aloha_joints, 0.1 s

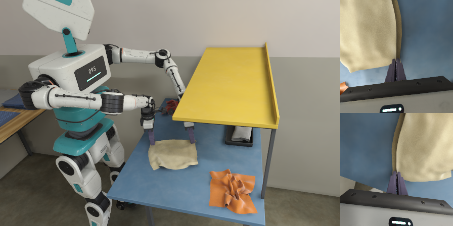R joints 84 -12 -119 83 87 -62 76, 337 105 14, 0 0 -100, 35 -94 0, 3. L joints 82 26 -112 75 83 -62 -107, 544 179 15, 10 4 -99, -36 93 0, 3. Torso joints 409. Base. Camera 887 -815 841, -36 77 -52, 92 37 -9
[1.426, 0.460, -1.948, 1.302, 1.449, -1.080, -1.859, 0.02, 1.467, -0.205, -2.069, 1.441, 1.523, -1.083, 1.321, 0.02, 0.409, 0.000, 0.000, 0.000]

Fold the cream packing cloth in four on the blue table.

[1.417, 0.459, -1.950, 1.295, 1.448, -1.075, -1.862, 0.05, 1.460, -0.206, -2.074, 1.433, 1.521, -1.078, 1.317, 0.05, 0.408, 0.000, 0.000, 0.000]
